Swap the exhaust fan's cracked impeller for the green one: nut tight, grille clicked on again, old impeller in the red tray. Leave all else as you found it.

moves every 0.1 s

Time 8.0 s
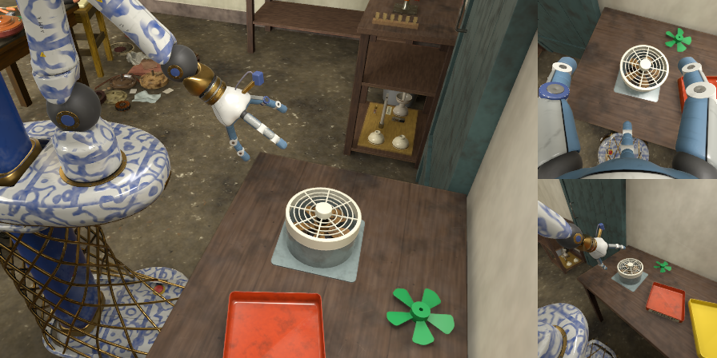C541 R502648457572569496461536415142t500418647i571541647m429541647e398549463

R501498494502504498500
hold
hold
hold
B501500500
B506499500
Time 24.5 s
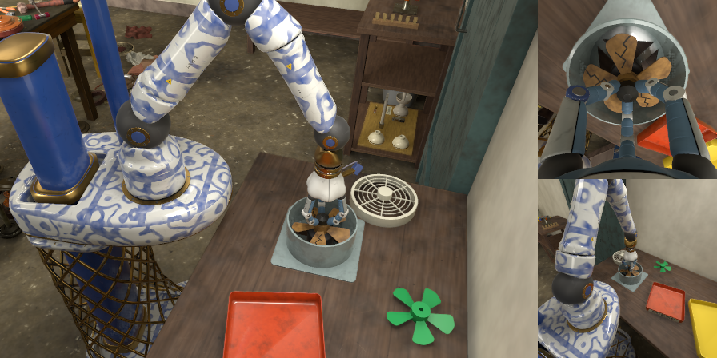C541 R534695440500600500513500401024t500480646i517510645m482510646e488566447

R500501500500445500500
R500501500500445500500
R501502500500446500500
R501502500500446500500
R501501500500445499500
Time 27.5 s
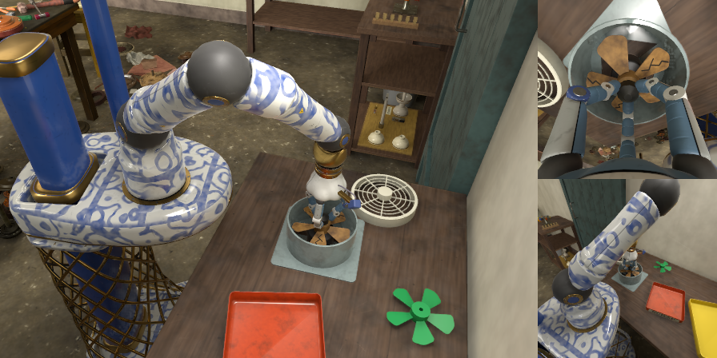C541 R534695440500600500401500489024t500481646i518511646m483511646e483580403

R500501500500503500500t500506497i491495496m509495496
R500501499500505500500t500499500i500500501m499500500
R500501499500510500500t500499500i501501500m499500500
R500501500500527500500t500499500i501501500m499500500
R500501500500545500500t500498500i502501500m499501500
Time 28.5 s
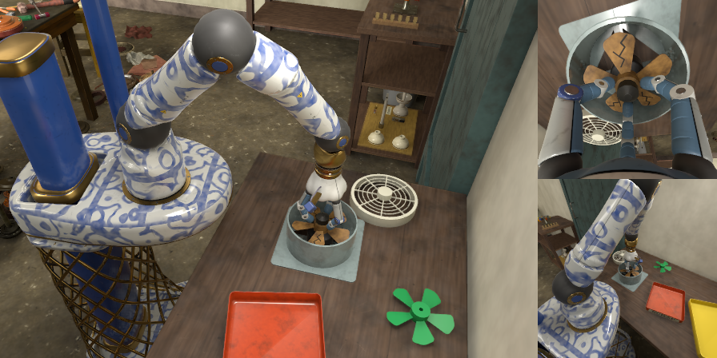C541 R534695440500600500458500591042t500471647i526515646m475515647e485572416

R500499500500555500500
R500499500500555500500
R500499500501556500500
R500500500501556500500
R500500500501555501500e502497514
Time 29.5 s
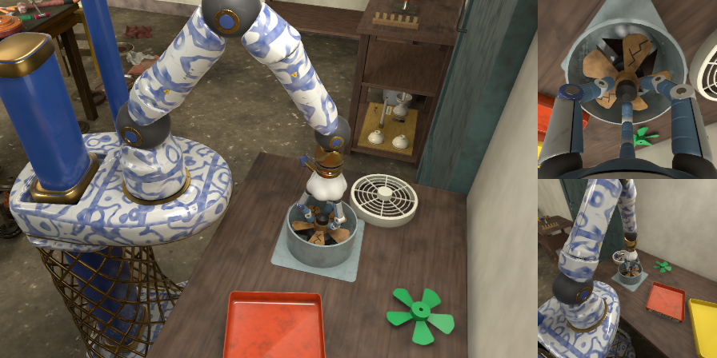C541 R535695440500600500600500493043t500471647i526515646m474515647e487567436

R500499500500555500500
R500500500500555500500
R500500500500555500500
R500499500500555500500
R500499500500555500500
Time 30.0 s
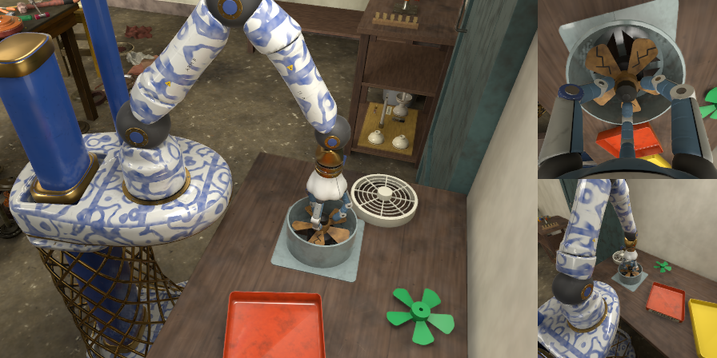C541 R535694440500600500554500416043t500471647i526515646m474515647e488566446

R499499500501555500500
R499500500501556500500e502501513
R500500500500556500500
R500500499500555500500
R500499500500555500500
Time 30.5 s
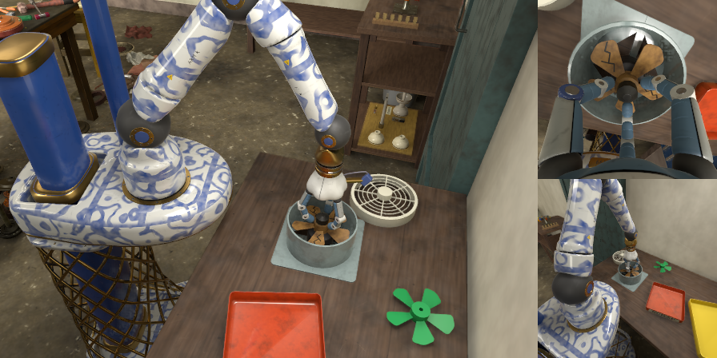C541 R535694440500600501446501416043t500471647i526515646m474515647e489567454

R500499500500555500500
R500499500500555500500
R500500500500555500500
R500500500500556500500e502505516
R500499500500552500500
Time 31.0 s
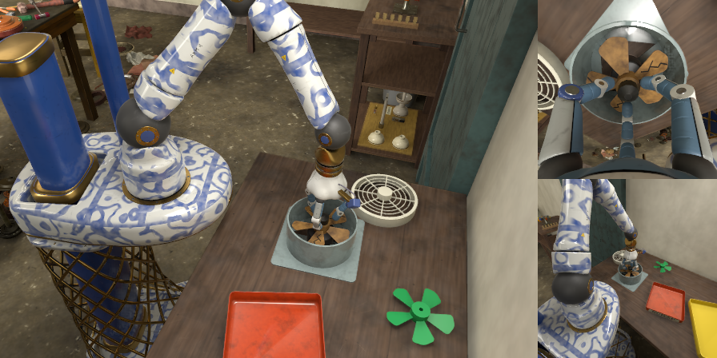C541 R535694440500600500400500504043t500471647i526515646m474515647e490569464

R499499500500532500500e501505515
R500500500500512500500
hold
R500500499
hold
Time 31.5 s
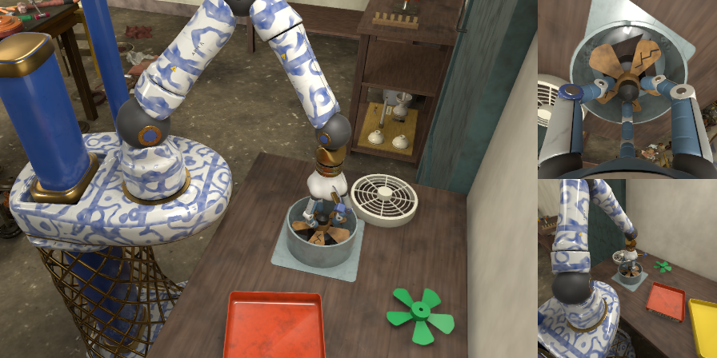C541 R535694440500600500406500533043t500471647i526515646m474515647e490570468

hold
R500500500500499500500t500506500i496498500m504498500
R499500500
R499500500500498500500t500506500i496498500m504498500
Rt500506500i496498500m504497500
R499500500500499500500t500505500i496498500m504497500
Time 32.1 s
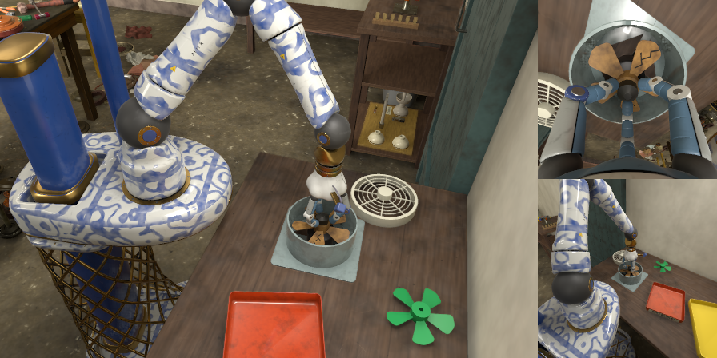C541 R535694440500600500405500531032t500478647i522513646m479512647e490570467

R499500500500499500500t500501500i496498500m504498500
R499500500500497500500i496497500m500500499
R500500500500495500500t500503499i499499500m502499499
R500500500500483500500t500509497i494496497m508496497
R500500500500463500500t500513495i489494494m514493494
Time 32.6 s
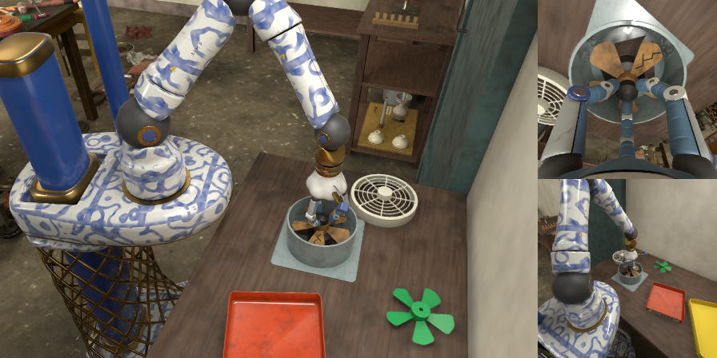C541 R535694440500600500402500518028t500479647i519511647m480511646e490570466

R500500500500449500500i488493494m514493494
R499500500500445500500t500513494i487493493m514492493
R499500500499445500500t500514493i486492492m515491492
R499500500499445500500t500515493i485491492m516490492
R499500500500444501500
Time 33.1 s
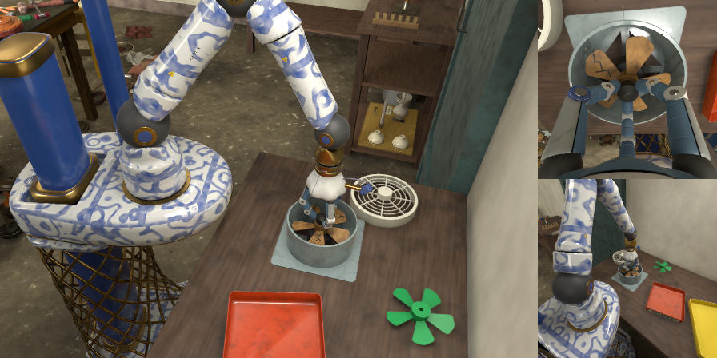C541 R535694440501600500431500428025t500480646i518511646m482511646e489567457

R499500499500444501500t500514494
R499500499500445500500
R499500499500445500500
R500500499500445500500
R500500499500445500500
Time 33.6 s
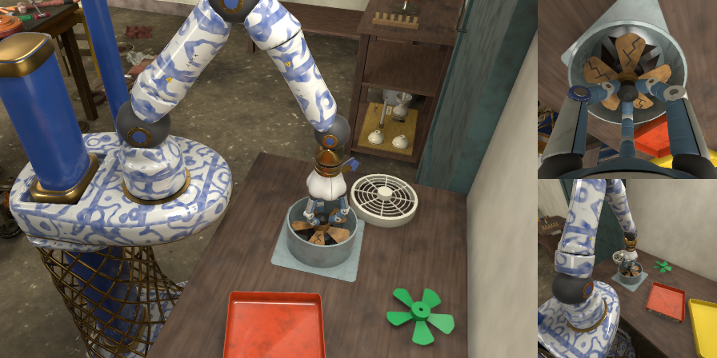C541 R534694440500600500526500404025t500480647i518510646m482511646e488566448

R500500499500444500500
R500500499499444500500
R500501499499445500500
R500501499500445500500
R501501499500445500500i484492492m514489492
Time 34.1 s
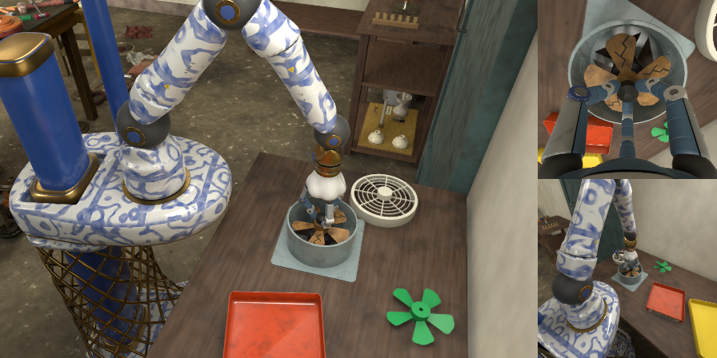C541 R534694440500600500596500474025t500480647i518510646m482511646e487566439

R501501500500445500500
R501500500500444499500
R501500500500444499500
R501501500500445500500
R501501500500445500500
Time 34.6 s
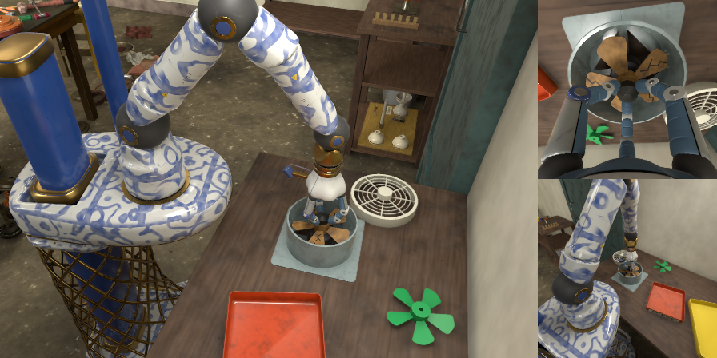C541 R534694440500600500572500570025t500480647i518511646m481510646e486567430

R501500500500445499500
R501500500500445499500
R501501501500445499500
R501501501500444499500
R500501501499444500500
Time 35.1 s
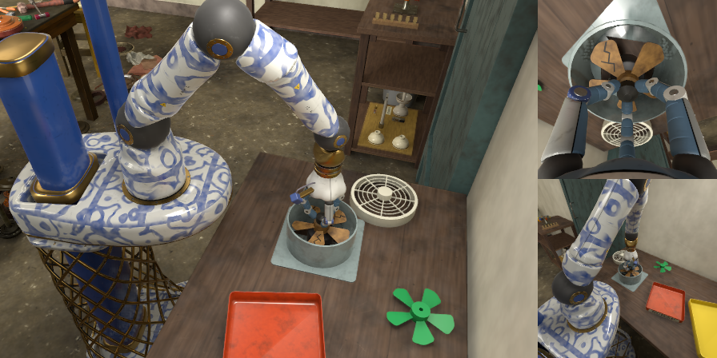C541 R534694439500600500477500597025t500480647i518511646m481510646e485570420

R500501501499445500500
R500500501500445500500
R500500501500445499500
R500501501500445499500
R499501501500444500500
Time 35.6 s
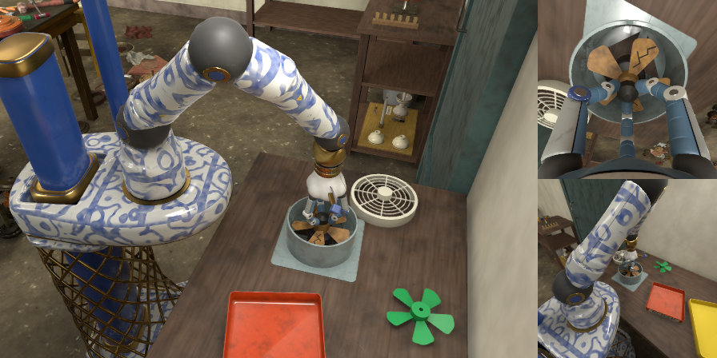C541 R534694439500600500405501530025t500480647i518511646m481510646e484575410

R499501500500457500500
R499501500500479500500
hold
hold
R499501501500502501500t500511496i489493495m512492495
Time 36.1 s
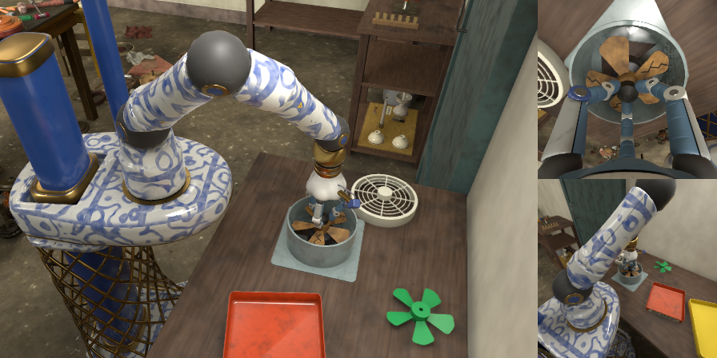C541 R534694439501600500400501490025t500480647i517511645m481510646e483577406

R499501501500503501500t500504499i496498499m504497499
R499501501500505500500t500499500i500501500m499500500
R499501500500510500500t500499500i501501500m499500500
R499501500501528501500t500498500i501501500m498501500
R500501500501546501500t500498500i501501500m498501500
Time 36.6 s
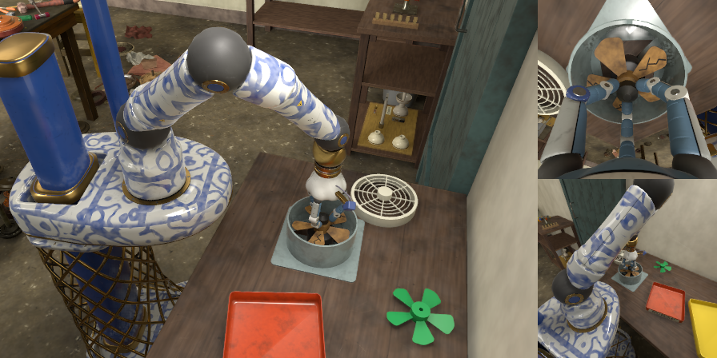C541 R534694439500600500400500503029t500478647i519511646m480511647e483576408

R500500501501554501500t500497499i503502499m497502499
R500499501500556500500i502502499
R500499500500556500500t500497500i501501500m499501500
R500499500501556501500t500498500i501500501
R500500500501555501500i501500501
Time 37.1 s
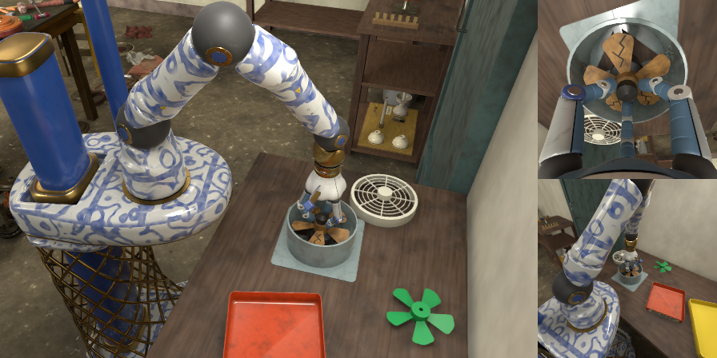C541 R534694440500600501459500591036t500474647i522513646m477513646e485571419

R500500500500555501500
R500500500500556501500
R500499500500556500500i501500500
R500500500500555500500
R500500500501555500500
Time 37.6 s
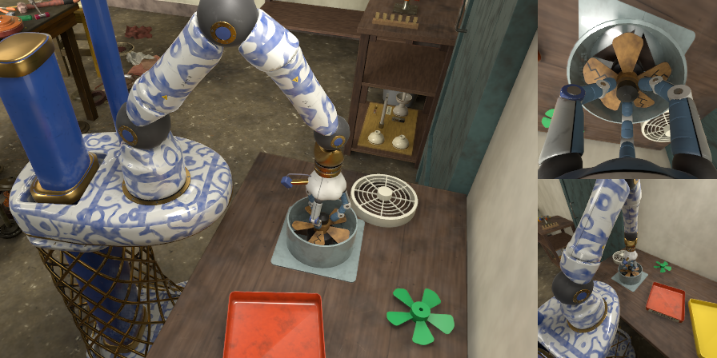C541 R534694440500600500557500582037t500473646i523513646m477513646e486567430

R500500500501555500500
R500499500500555501500
R500499500500555501500
R500500500500555500500
R500500500500556500500e501499513
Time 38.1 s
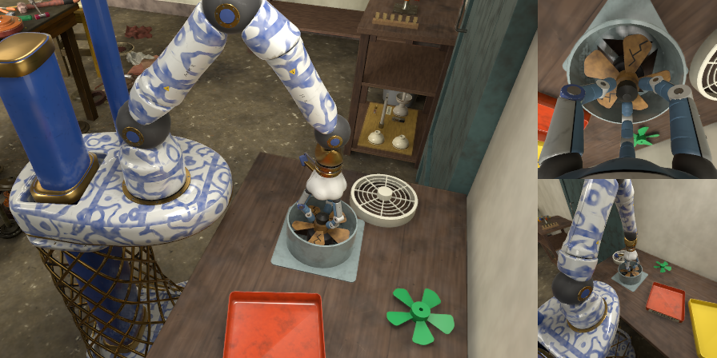C541 R534694440500600500600500493037t500473646i523513646m477513646e487566439

R500500500501556500500
R500500499501555500500
R500499500500555500500
R500499500500555500500
R500500500500555500500
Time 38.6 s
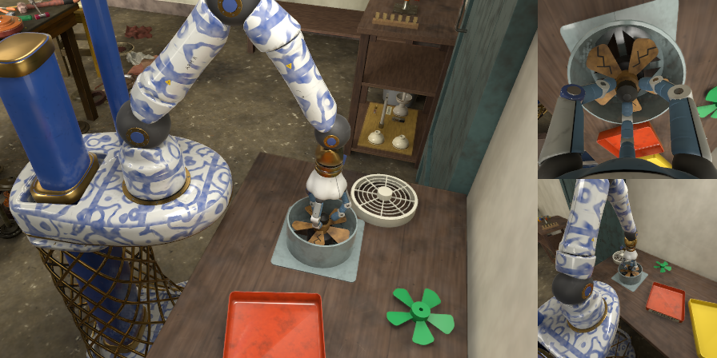C541 R535694440500600500544500410037t500473646i523513646m477513646e488566447

R499500500500555500500
R499500500500556500500
R499500500500556500500
R500499500500555500500
R500499500500555500500
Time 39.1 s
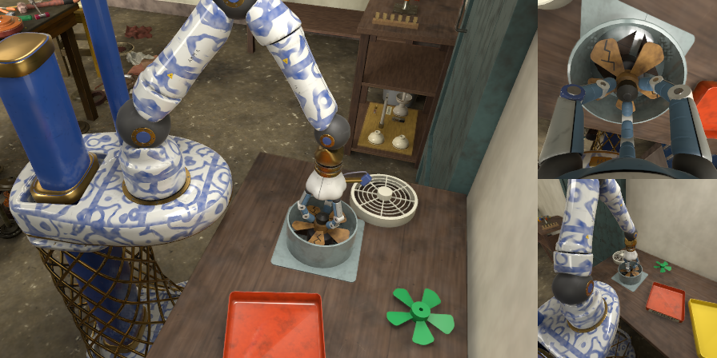C541 R534694440500600500445500416037t500473646i523513646m477513646e489567457

R500500500500555500500
R500500500500555500500
R500500500500555500500
R500500500500555500500
R500500500500552500500
